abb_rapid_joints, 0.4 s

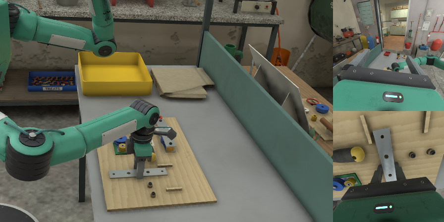R joints 77 23 -85 80 -102 88 37, 658 -86 862, 0 0 -100, 35 -94 0, 36. L joints 68 33 -13 127 -112 77 11, 522 143 1378, 68 -73 -7, -73 -65 -22, 110. Torso joints 614. Camera 788 -1147 1665, -5 88 -48, 99 12 11
T_ROB_R: MoveAbsJ [76.7,22.8,-84.5,80.4,-102.4,88.0,36.6], vmax, fine, tool0;
T_ROB_R: g_MoveTo 35.6;
T_ROB_L: MoveAbsJ [68.0,33.0,-12.6,127.2,-111.6,77.0,10.6], vmax, fine, tool0;
T_ROB_L: g_MoveTo 110.0;
Set_torso [613.8];

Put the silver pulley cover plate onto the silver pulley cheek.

T_ROB_R: MoveAbsJ [78.0,23.2,-83.3,81.5,-101.2,89.7,40.5], vmax, fine, tool0;
T_ROB_R: g_MoveTo 0.3;
T_ROB_L: MoveAbsJ [68.1,33.0,-12.6,127.3,-111.6,77.0,10.6], vmax, fine, tool0;
